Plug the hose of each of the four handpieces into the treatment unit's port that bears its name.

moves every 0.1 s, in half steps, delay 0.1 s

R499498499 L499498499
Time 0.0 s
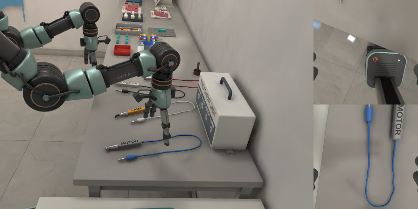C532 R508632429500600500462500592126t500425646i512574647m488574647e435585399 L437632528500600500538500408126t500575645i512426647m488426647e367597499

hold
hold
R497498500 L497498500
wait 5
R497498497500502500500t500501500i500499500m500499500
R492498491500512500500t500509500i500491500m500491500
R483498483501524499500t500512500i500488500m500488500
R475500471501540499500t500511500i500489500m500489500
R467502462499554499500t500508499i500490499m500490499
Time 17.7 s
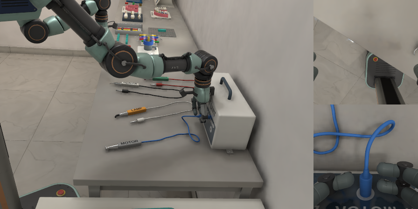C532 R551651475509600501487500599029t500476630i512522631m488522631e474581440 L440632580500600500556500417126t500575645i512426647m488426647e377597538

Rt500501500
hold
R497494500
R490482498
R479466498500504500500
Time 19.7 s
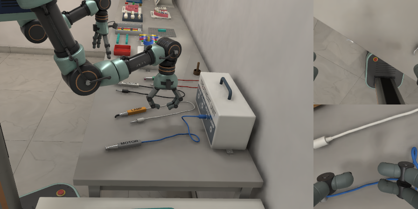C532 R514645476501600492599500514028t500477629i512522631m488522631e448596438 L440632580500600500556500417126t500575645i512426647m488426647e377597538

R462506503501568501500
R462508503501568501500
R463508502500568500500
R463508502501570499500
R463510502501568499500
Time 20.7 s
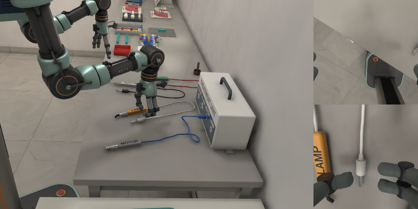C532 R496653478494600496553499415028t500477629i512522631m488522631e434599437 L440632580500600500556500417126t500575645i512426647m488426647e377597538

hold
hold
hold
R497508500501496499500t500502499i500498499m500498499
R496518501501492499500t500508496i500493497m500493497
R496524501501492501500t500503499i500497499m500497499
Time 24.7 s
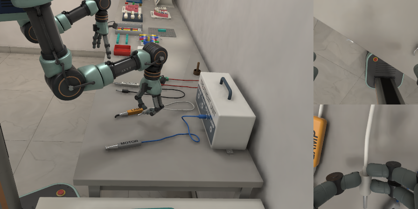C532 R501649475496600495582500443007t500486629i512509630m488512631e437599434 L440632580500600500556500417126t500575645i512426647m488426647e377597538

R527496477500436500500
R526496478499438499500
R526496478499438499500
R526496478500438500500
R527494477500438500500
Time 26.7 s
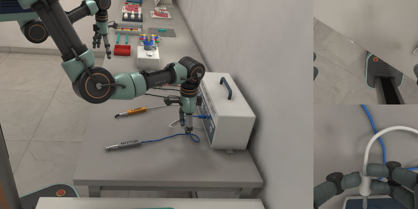C532 R537651454507600501491500600007t500486629i512509630m488512631e462590417 L440632580500600500556500417126t500575645i512426647m488426647e377597538

R501498499499498499500
hold
R497498500
Rt500517488i500487492m500484491
R506498500t500519487i500486491m500483490
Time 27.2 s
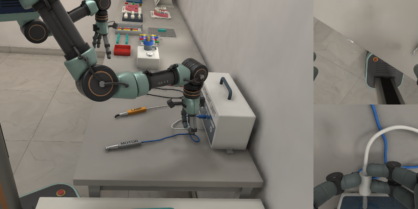C532 R539651454508600501487500599007t500486629i512509630m488512631e463589418 L440632580500600500556500417126t500575645i512426647m488426647e377597538

R513498502i500485491
R516496502t500519486
R516498502500502500500m500482490
R516498502t500519486
R514498500
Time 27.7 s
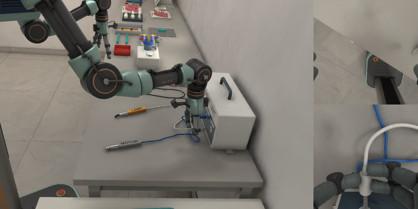C532 R542652455508600501488500599006t500487629i512509630m488512631e466588420 L440632580500600500556500417126t500575645i512426647m488426647e377597538

R517496500
R517496500
R516498502
R516496502
R518496502
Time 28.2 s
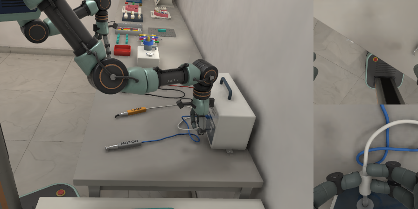C532 R547652455508600501488500599006t500487630i512509630m488512631e470586423 L440632580500600500556500417126t500575645i512426647m488426647e377597538

R523494501
R530494502
R537496504
R535498502
R544496503
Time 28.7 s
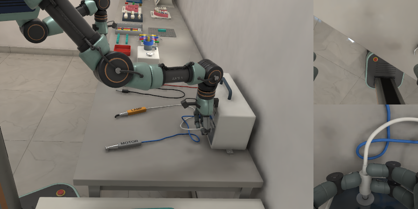C532 R550652455506600501488500599006t500487629i512509630m488511631e474583426 L439631580500600500556500417126t500575645i512426647m488426647e377597538

R554496504
R552500503
R541498502
R538498502
R525498501
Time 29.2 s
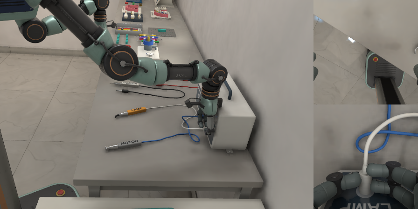C532 R553651455506600501488500599006t500487629i512509630m488511631e478579430 L438631580501600500556500417126t500575645i512426647m488426647e377597538

R511498500
R500498500
R492498500
R492498500
hold
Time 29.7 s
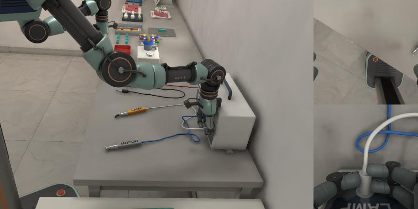C532 R553651455508600501488500599006t500487629i512508630m488511631e474583426 L440632580500600500556500417126t500575645i512426647m488426647e377597538

hold
hold
Rt500520486i500485491m500482489
Rt500514490i500491494m500488492
Rt500501497i500504499m500501497
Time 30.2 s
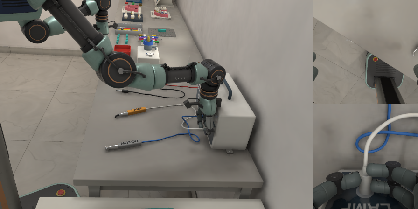C532 R553651455508600501488500599006t500487630i512509630m488511631e474583426 L440632580500600500556500417126t500575645i512426647m488426647e377597538

Rt500491501i500512501m500509500
Rt500489502i500514501m500511500
Rt500489502i500512501m500511500
Rt500495500i500505500m500505500
R497498500t500500499m500501500
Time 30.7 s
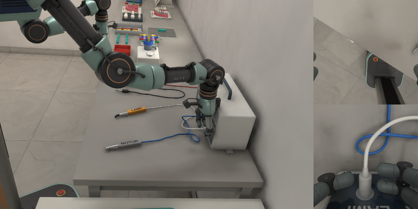C532 R552651455508600501488500599029t500476631i512522630m488522630e474583426 L440632580500600500556500417126t500575645i512426647m488426647e377597538

hold
hold
R497494500
R489482500
R479466498500504500500
R458452496500518500500
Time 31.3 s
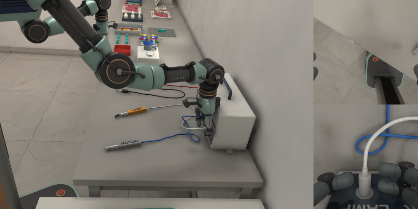C532 R551650455508600501488500599028t500477630i512522630m488522631e473583425 L440632580500600500556500417126t500575645i512426647m488426647e377597538

R436448494500532500500
R426460498500550500500
R429480501501564501500
R445496506501570501500
R462502509501570501500
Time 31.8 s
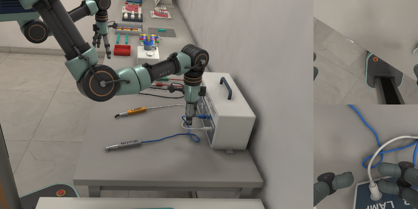C532 R536640455508600499525499597028t500477630i512522630m488522631e462589416 L440631580500600500556500417126t500575645i512426647m488426647e377597538

R469504511500572503500
R469506511499570501500
R469506511500570500500
R470504509500570500500
R469504508500570500500
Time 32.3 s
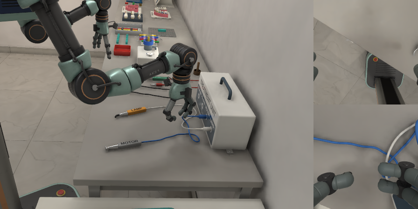C532 R527642457505600494580500561028t500477630i512522630m488522631e457593419 L440632580500600500556500417126t500575645i512426647m488426647e377597538

R469506508500570500500
R470506509500570500500
R469504511500570500500
R469504511501568499500
R470504509501570499500
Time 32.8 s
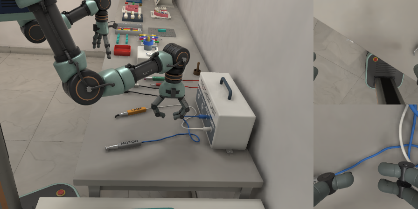C532 R519644460500600492600500498028t500477630i512522630m488522631e452595421 L440632580500600500556500417126t500575645i512426647m488426647e377597538

R469504508501572501500
R470506509501572501500
R470506509500572500500
R470504509500568500500
R469504508500568500500
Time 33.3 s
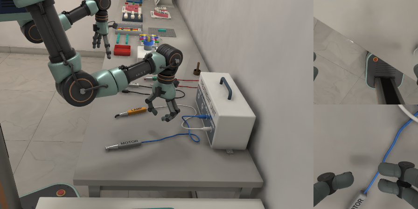C532 R511645463496600495577500436028t500477630i512522630m488522631e447596422 L440632580500600500556500417126t500575645i512426647m488426647e377597538

R467506509500572500500
R467506509500572500500
R470504509500570500500
R470506509500570500500
R470508509501568499500
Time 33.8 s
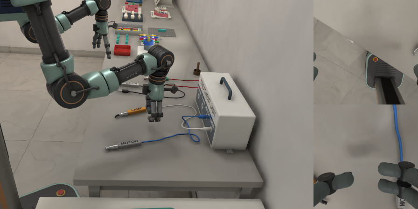C532 R502647465493600498521500402028t500477630i512522630m488522631e441598422 L440632580500600500556500417126t500575645i512426647m488426647e377597538

R470514506500564500500
R474516505500558500500
R482514504500542500500
R487510504500530500500
R493506501500514500500
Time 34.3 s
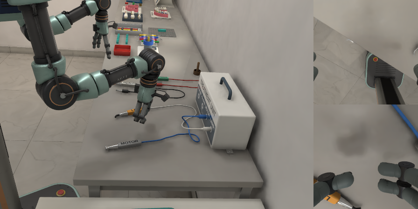C532 R496651468494600502466500406028t500477630i512522630m488522631e434599421 L440632580500600500556500417126t500575645i512426647m488426647e377597538

hold
hold
hold
B500501504
B501505515
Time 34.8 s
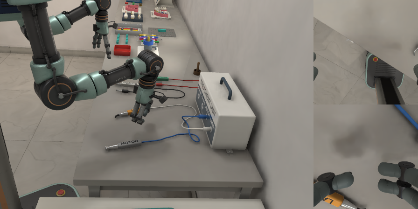C532 R495652468494600503461500408028t500477630i512522630m488522631e433599421 L440632580500600500556500417126t500575645i512426647m488426647e377597538

B503511531
B504517546
B505521556
B505523563
B505524567
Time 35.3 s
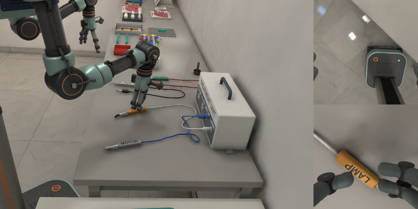C532 R491652495493600502476500403028t500477630i512522630m488522631e436599436 L418632596500600500568500427126t500575645i512426647m488426647e365597544

B505524566
B504522561
B504519553
B503513538
B502508523
